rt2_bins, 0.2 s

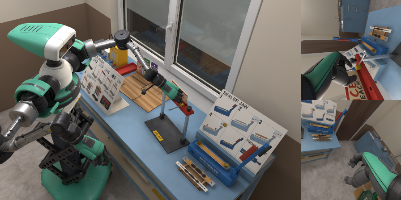R 436 -453 460, 0 0 -100, 100 1 0, 38, tips 15 21 124, 23 73 126, 6 73 125, -10 40 66, -21 39 59. L 682 126 340, 56 46 -69, -66 75 -3, 16, tips 15 -25 124, 15 -68 125, 7 -44 67, -10 -41 59, -22 -40 54. Base. Camera 740 -1002 1317, -14 73 -66, 97 23 4

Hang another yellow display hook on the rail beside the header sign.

0 128 128 128 128 128 128 155 128 128 128 128 128 128 128 128 128 128 128 128 128 128 128 105 150 144 128 128 132 212 128 128 128 128 128 128 128 128 128 128 128 127 127 128 127 128 128 128
